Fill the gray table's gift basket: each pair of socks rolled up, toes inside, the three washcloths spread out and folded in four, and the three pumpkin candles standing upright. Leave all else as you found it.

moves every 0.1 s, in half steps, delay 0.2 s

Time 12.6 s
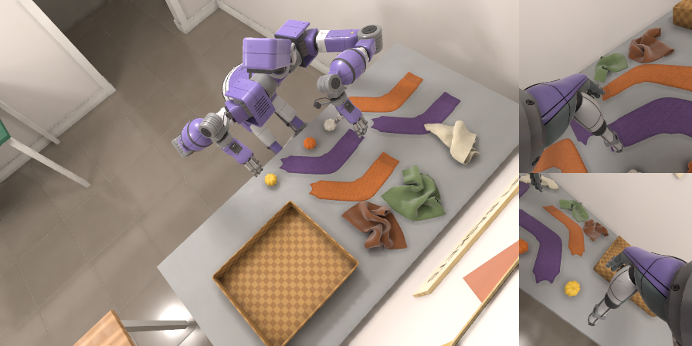C563 R440775389500600500577500436096t515488623i521606624m504606625r487607622e371779421 L541794427500600500423500564096t515512623i521394624m504394625r487393622e570754502

hold
R500496500 L500496500e502506499
R498484501e509498484 L500484500e501514491
R498468501e516494473 L498468501e501514489
R500456500e519480470 L498454501e496506489
R500446500500500500500e518468471 L500444500499500498500e492496490
R501446502e515464476 L500446500e492490490
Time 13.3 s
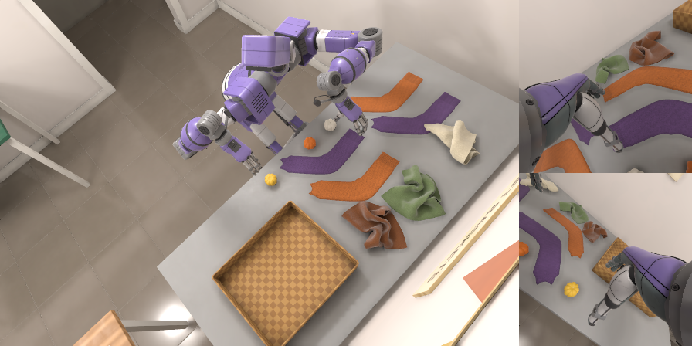C563 R440771390501600500577499436096t515488623i521606624m504606625r487607622e373779418 L541789427500600500423500564096t515512623i521394624m504394625r487393622e570756501

R500456500e511466484 L500458500e494486494
R500464500e509470489 L500464500e494486496
R500460500e507468489 L500460500e492482496
R500456500e509464489 L500456500e492482494
R500456500e509464489 L500458500e492482494
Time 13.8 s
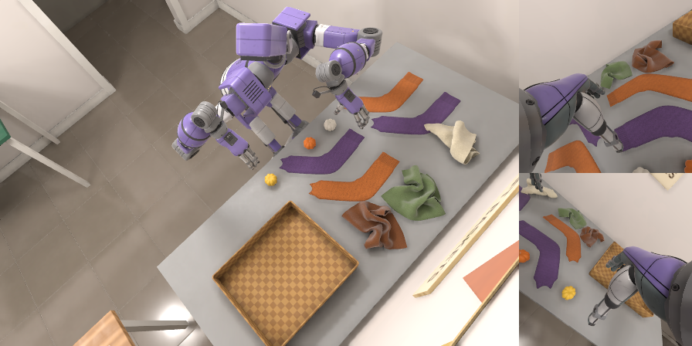C563 R440758390501600500577499436096t515488623i521606624m504606625r487607622e376770412 L541777427500600499423501564096t515512623i521394624m504394625r487393622e568754499

R502458499e509464489 L502458499e492484494
R502462499e509468490 L502464499e492488494
R500466500e508472493 L500468500e489492493
R502476499e507480496 L499478498e490496495
Re508492493 L499490498501500502500e490502495
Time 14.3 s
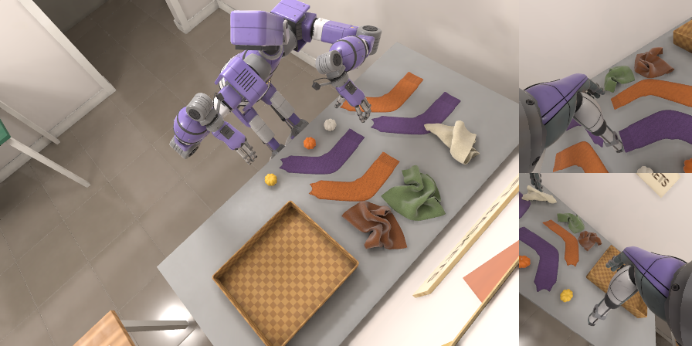C563 R440748390501600500577499436096t515488623i521606624m504606625r487607622e379761409 L541766427500600500423500564096t515512623i521394624m504394625r487393622e565749497

hold
hold
hold
hold
R500498500
B494496495
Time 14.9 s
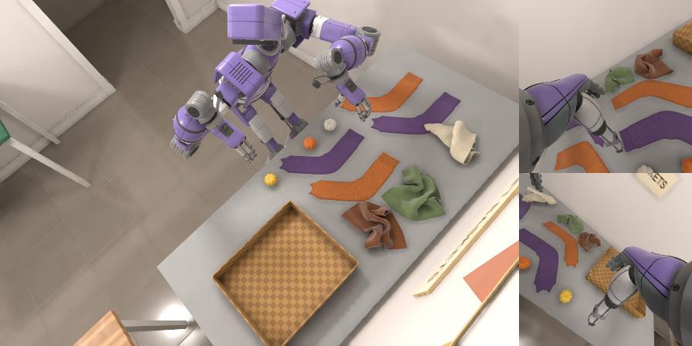C563 R440746390501600500577500436096t515488623i521606624m504606625r487607622e380759408 L541764427499600500423500564096t515512623i521394624m504394625r487393622e564749496

B484488487
R494500500500500500500 B472480477
L490496501 B464474471
B461472469
B463474470
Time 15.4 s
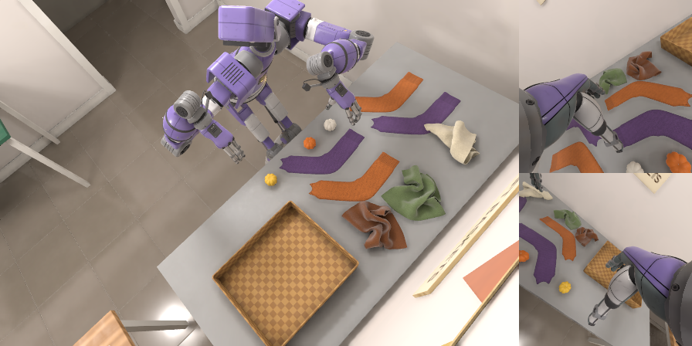C563 R425746391500600500574500432096t515488623i521606624m504606625r487607622e369759411 L528764424499600500426499567096t515512623i521394624m504394625r487393622e556749493

R504498501 B470479475
B481487484
hold
hold
hold
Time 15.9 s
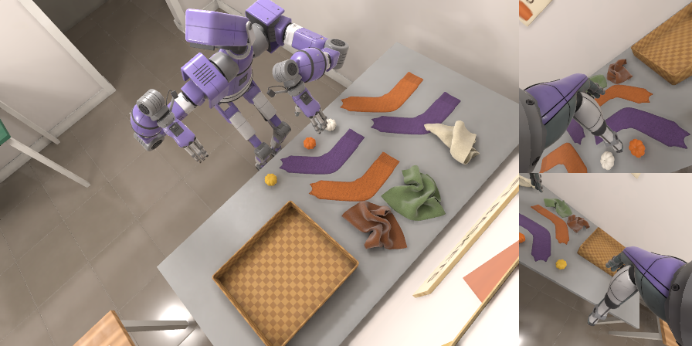C563 R395745396501600500568499426096t515488623i521606624m504606625r487607622e340759421 L501764420500600500432500573096t515512623i521394624m504394625r487393622e534749485

hold
hold
hold
hold
R506506500t500501501i500499501m500498500r500498500 L503504503t500499500i500501500m500502500r500502500
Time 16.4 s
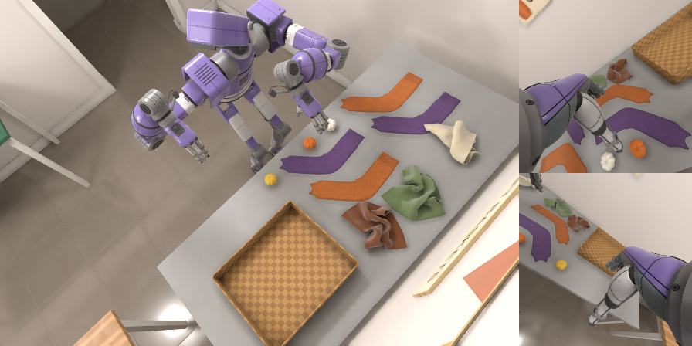C563 R397745395500600500568500427096t515488623i521606624m504606625r487607622e340758421 L502764420499600500432500573096t515512623i521394624m504394625r487393622e534749485

R513514500t500505501i500495501m500495500r500495500 L504510507500502500500t500496501i500505501m500505500r500505500e511494515
R523526499i500494501m500495500r500495500 L508518512t500495501i500506501m500505500r500505500e519490525
R533536497t500507501i500494501m500495500r500495500 L513524519500504500500t500495501i500505501m500505500r500505500e524488534
R541548497500498500500m500495500r500495500 L515532525500506500500t500494501m500501500e529492543
R547554497t500509502i500496501m500498501 L517536526500506500500t500488502i500506501m500502500e531494549
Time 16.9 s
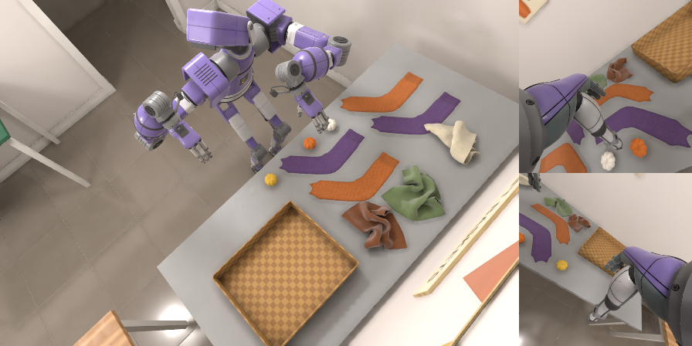C563 R401749395500600500568500426093t515493624i521600625m504601625r488602622e340759422 L504767421500600500432500574093t515508624i521400625m504399625r488398622e536748488

R549554496t500501500i500499500m500498500 L518538528500504500500t500498500i500501500e526496546
R551556495t500505500i500498500m500498500 L518540528500504500500t500503499i500499499e524506545
R549556496t500511501i500495501m500496500 L518540528500506500500i500497499
R547556497499498498500t500497500i500501500m500500499 L520538527500506500500
R549556496t500493499i500503499m500501500 L520540529500506500500
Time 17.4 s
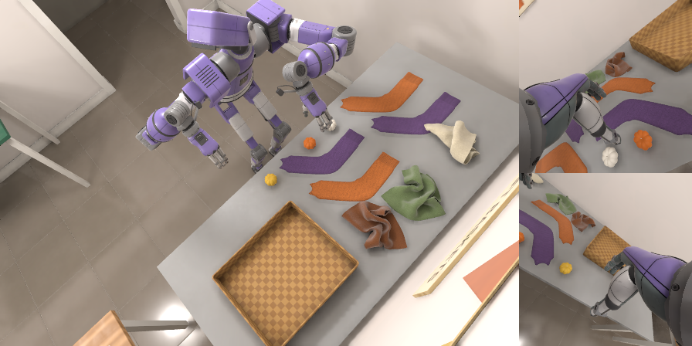C563 R413763394500600500568500427080t515501625i521595626m504597625r488597622e339762423 L508776428500600500436500577086t515503625i521403625m504401625r488401622e543748499

R549556496 L518538528501506502500
R551556495 L518540528503506501500
R550556498500498500500 L518540528502506499500
R549556496 L518538528500506500500
R549556496 L518538528500506500500
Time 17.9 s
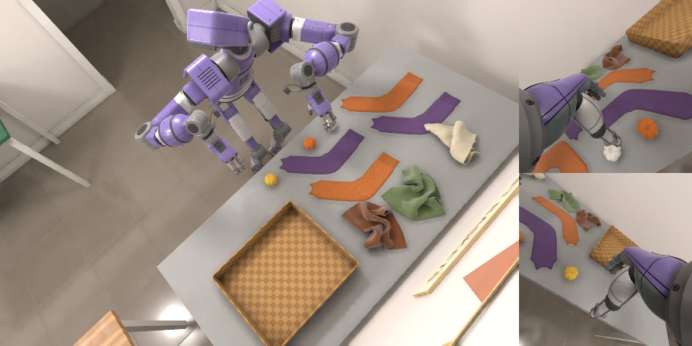C563 R426778393500600500569500428085t515497624i521597625m504597625r488597622e340759422 L513787436500600500441499580088t515505624i521402625m504401625r488401622e547754511

R551556495 L518540528500506500500
R551556495497498499500 L518540528500504500500
R549556494 L518538528500504500500
R549556496 L520540527500506500500
R551556495 L520540527500506500500
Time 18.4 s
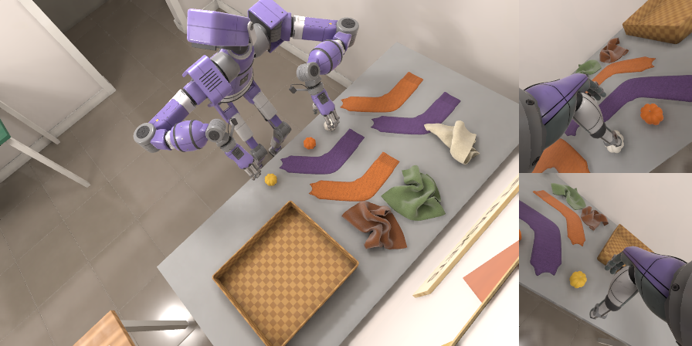C563 R439793392500600500570500429086t515496624i521597625m504597626r488597622e345750414 L517797443500600500444500583088t515505624i521402625m504401625r488401622e548760523

R549554494 L518538528500506500500
R544548494 L517534524500504500500
R539542495500498500500e552480466 L514530523500504500500
R527530497 L510520516
R516520499 L506514511500502500500
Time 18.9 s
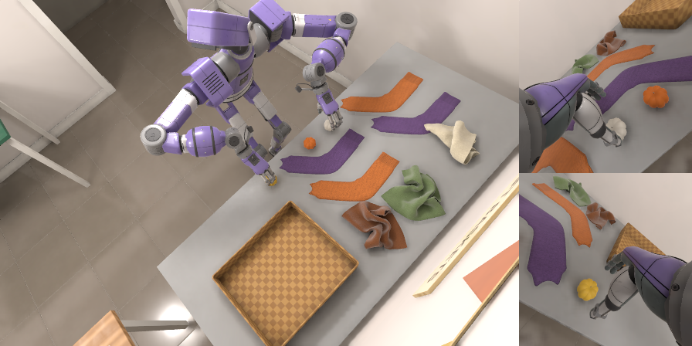C563 R451806391500600500570500429086t515496624i521597625m504597626r488597622e360738402 L522807450500600500449500586088t515505624i521402625m504401625r488401622e548763535

R510510499499500498500
hold
hold
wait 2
R500502500t500503500i500497500m500498500r500498500 L500504500t500498500i500503500m500503500r500503500
R500508500t500504501m500499500 L500510500t500494501i500504501m500501500
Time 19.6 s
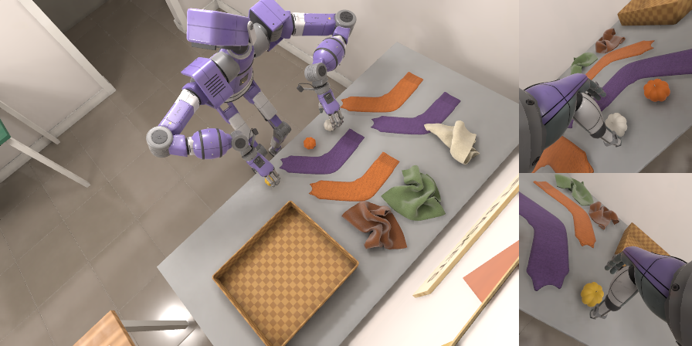C563 R455810391500600500571500430086t515496624i521597625m504597626r488597622e366737399 L523809452500600500450500586088t515505624i521402625m504401625r488401622e548764539

R498518501t500513501i500493501m500496500 L500518500t500498500i500502500m500502500r500502500
R500526500t500502500i500499500m500499500 L500526500
R499532498t500507500i500495500m500498500 L500532500
R499536498t500494499i500503500m500500499 L500536500
R498538501i500503500m500500499 L500538500
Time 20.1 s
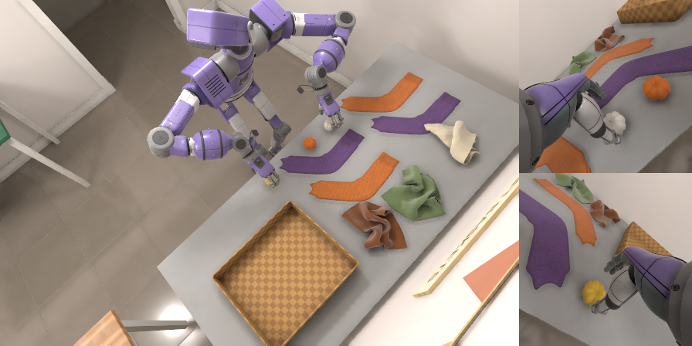C563 R454813391500600500571500430073t515505625i521592626m504594626r488595622e367738398 L523812452500600500450500586083t515502624i521405625m504403625r488403622e548765540

R500538500m500501500 L498538501
R500534500 L498534501
R500528500 L500530500
R500520500 L500522500
R500514500 L501514502
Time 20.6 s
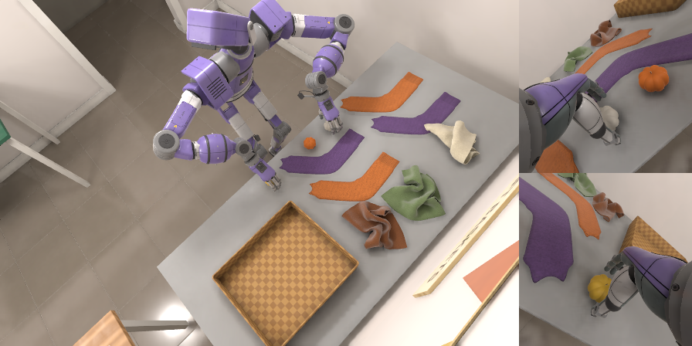C563 R454823390500600500571500430080t515500624i521594626m504595625r488595622e370740397 L523822452500600500450500586083t515502624i521405625m504404625r488403622e546770540

L501506502
L500502500
hold
hold
Rt500503500i500498500m500497500r500497500 Lt500496500i500504500m500503500r500503500
Rt500509500i500493500m500491500r500492500 Lt500491500i500509500m500509500r500508500
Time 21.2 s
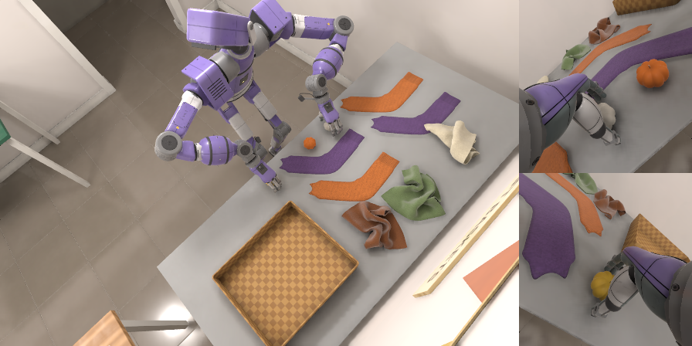C563 R454826390500600500571500430080t515500624i521594626m504595625r488595622e371741396 L523825452500600500450500586083t515502624i521405625m504404625r488403622e546772541

Rt500512500i500489500m500488500r500488500 Lt500487500i500513500m500512500r500512500
Rt500512500i500489500m500488500r500488500 Lt500488500i500513500m500512500r500512500
Rt500511500i500489500m500488500r500488500 Lt500488500i500512500m500512500r500512500
Rt500510500i500489500m500488500r500488500 Lt500489500i500512500m500512500r500512500
Rt500498500i500499500m499500500r500495500 Lt500490500i500505500m500511500r500511500
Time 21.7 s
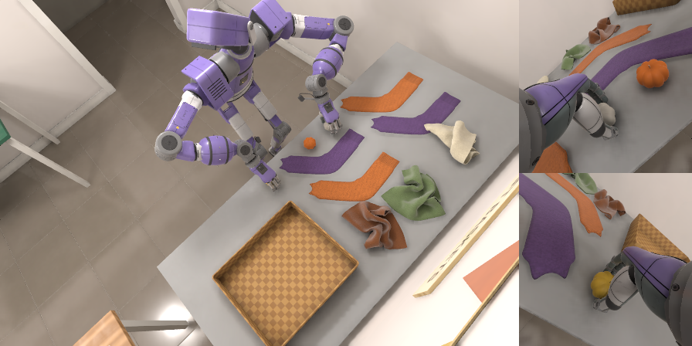C563 R454826390500600500571500430054t515513624i521582626m504581625r488582622e371741396 L523825452500600500450500586054t515488624i521420625m504418625r488417622e546772541

Rt500505499i500499499m500501499 Lt499503500i500505500m500499500r500501500
Rt500512498i500497499m500500499 Lt499496499i500501500m500501499r500501500
Rt501515498i500494499m501497499 Lt500489498i500504499m500502498
Rt501512498i500493499m500496499 Lt501483498i500505499m500504499
Rt501513499i499490499m500493499r500498500 Lt500485498m500505499r500502499
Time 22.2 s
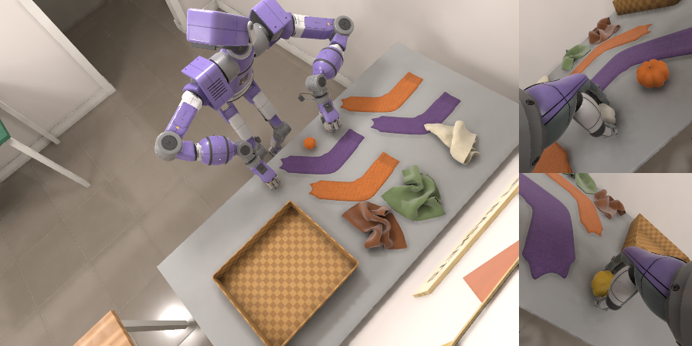C563 R454826390500600500571500430049t515516624i521580625m504579625r488575622e371741396 L523825452500600500450500586047t515486624i521428625m504422626r487425622e546772541

Lt500485498i500507499m500507499r500503499
Rr500498500
Rt501514498i500491499 Lr501502500
R502498499 L500498500
R502492499 L500492500
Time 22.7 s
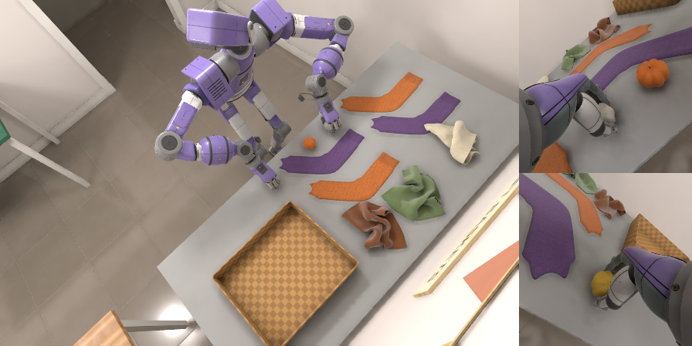C563 R454826390500600500571500430048t515515625i521579625m504577625r488573622e371741396 L523825452500600500450500586044t516484624i521429625m504422625r487424622e546772541

R500482500 L500480500
R500466500 L501466502
R505454496 L503452501
R514446491 L508446497
R525446487500502500500 L513446496e512466498
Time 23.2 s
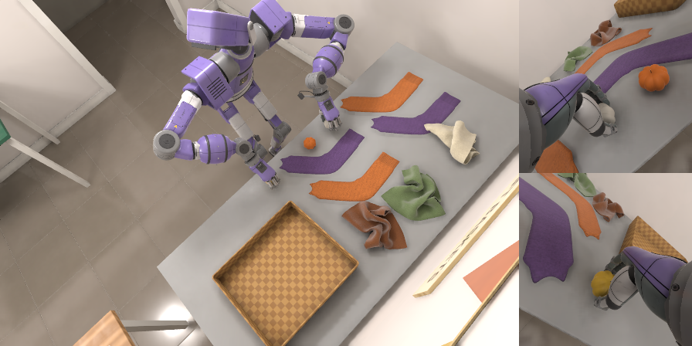C563 R455821390500600500571500430048t516515624i521579625m504577625r488572622e370740397 L523820452500600500450500586044t516484624i521429625m504422626r488424622e546770541

R540450480 L519450494
R551458475 L525460494
R557462470500502500500 L531464492
R559466469 L531468492
R559466469500502500500 L530468490
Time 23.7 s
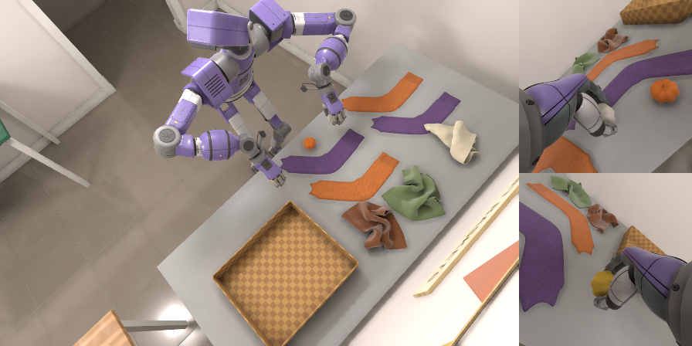C563 R464809385500600500570500429048t516515624i521579625m504577625r488572622e375733396 L528808451500600500450500586044t516484624i521429625m504422626r488424622e548763540

R561464467 L530468490
R561466467500502500500 L532468489
R559466469 L533468491t499485498r500503499
R554468471498502501500e550488498 L529470492
R547472476 L523474494
